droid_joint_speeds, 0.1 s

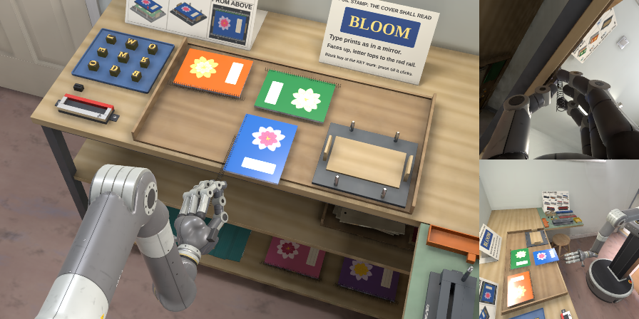R joints -7 84 -7 100 43 -115 10, 739 -6 19, 100 1 0, -1 58 81, 9, tips 0 -15 176, 30 4 178, 0 17 179, -30 7 177. Torso joints 823. Base. Camera -32 -344 1303, 56 19 -81, 32 -95 -1

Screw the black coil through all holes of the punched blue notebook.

[0.55, -0.06, 0.51, 0.04, -0.56, 0.09, 1.49, 1.00, 0.000, 0.025, 0.005, 0.000, 0.000, 0.000, 0.000, -0.013, 0.006, 0.000, -0.026, 0.004, 0.000, 0.000, 0.000, 0.00]
